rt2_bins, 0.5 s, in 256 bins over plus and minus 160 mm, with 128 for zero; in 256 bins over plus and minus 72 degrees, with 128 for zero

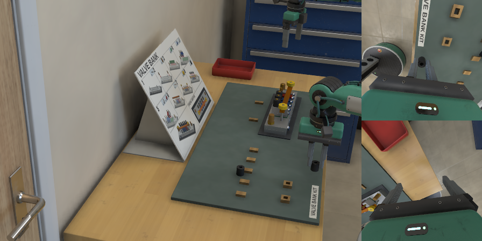R 704 -51 152, 0 0 -100, 0 -100 0, 110. L 316 617 65, 0 -1 -100, 95 30 0, 20. Base. Camera -92 1880 837, 50 -74 -46, -82 -57 2

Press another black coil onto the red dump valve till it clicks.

0 128 128 128 128 128 128 0 146 105 143 128 128 128 255 128 128 128
